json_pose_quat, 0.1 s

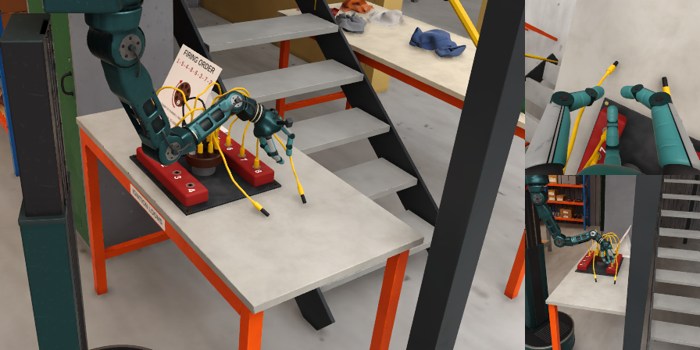R 560 219 1017, 43 -10 -90, -89 -21 -41, 30, tips 0 -24 153, 20 12 153, -20 12 153. Base. Camera 99 -1481 1952, 20 84 -50, 98 -20 6
{"arm": {"position": [0.560, 0.219, 1.017], "rotation": [0.104, -0.751, 0.619, -0.204], "gripper": 0.030, "thumb": [0.000, -0.024, 0.153], "index": [0.020, 0.012, 0.153], "middle": [-0.020, 0.012, 0.153]}, "base": [0.000, 0.000, 0.000]}

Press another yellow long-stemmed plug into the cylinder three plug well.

{"arm": {"position": [0.583, 0.209, 0.987], "rotation": [0.073, -0.773, 0.593, -0.213], "gripper": 0.031, "thumb": [0.000, -0.023, 0.153], "middle": [-0.019, 0.011, 0.153]}}
